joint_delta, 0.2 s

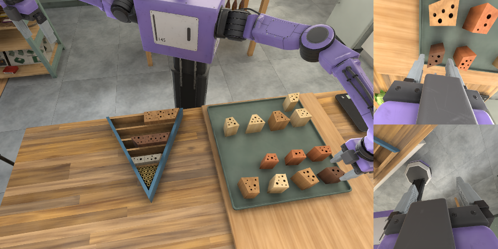R joints 162 77 50 105 2 -159 97, 388 -413 352, 0 0 -100, 0 -100 0, 94. L joints 125 66 29 46 -31 -96 -67, 466 694 129, 0 0 -100, -92 -40 0, 52. Torso joints 838. Base. Camera 875 287 787, -53 -17 -83, -30 95 0

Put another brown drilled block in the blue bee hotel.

R501500500500501499500500 L500502499503496505498500 B500500500
